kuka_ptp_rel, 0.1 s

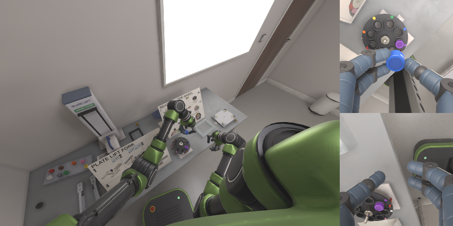R joints 52 -15 126 38 -85 133, 339 -412 916, 8 9 -99, -100 -4 -9, 30, tips 0 -24 146, 12 23 146, -12 23 146. L joints -45 35 79 44 -103 111, 436 -258 1022, -3 -6 -100, -63 -77 6, 16, tips 0 18 145, 12 -16 146, -12 -15 147. Torso joints 677. Base. Camera 106 -27 1678, 61 -21 -77, -32 -95 0

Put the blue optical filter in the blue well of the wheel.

R: GRIP(30.1)
L: PTP_REL {A1 -0.60, A2 1.12, A3 -5.12, A4 -1.11, A5 0.43, A6 -5.43}
L: GRIP(1.9)
